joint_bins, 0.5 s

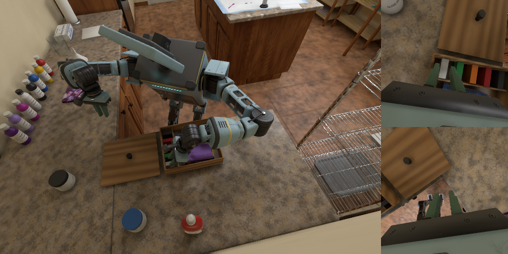R joints 143 49 -79 115 108 -105 60, 441 -221 1094, 16 0 -99, 16 -99 2, 22. L joints 126 52 -84 111 98 -69 -1, 528 160 987, 24 -44 -87, -87 -49 1, 26. Torso joints 359. Base. Camera 825 398 1763, -53 -23 -82, -32 95 -5

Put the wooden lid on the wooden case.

128 128 128 128 128 128 128 51 132 128 132 127 132 123 128 60 128 128 128 128
